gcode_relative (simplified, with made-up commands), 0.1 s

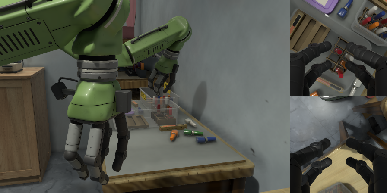R 389 -58 134, -1 0 -100, 17 99 0, 24, tips 18 -20 147, 18 20 147, -18 20 146, -18 -20 146. L 389 530 152, -30 28 -91, 56 83 7, 23, tips 18 19 147, 18 -20 147, -18 -20 147, -18 20 147. Base. Camera 533 -370 337, -21 95 -23, 97 22 1

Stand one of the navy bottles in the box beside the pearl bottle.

T1 G91 G1 X0.0 Y0.0 Z0.0 A0.0 B0.0 C0.0 S24.3
T2 G91 G1 X7.6 Y-9.2 Z1.9 A-0.2 B-0.1 C8.9 S23.0
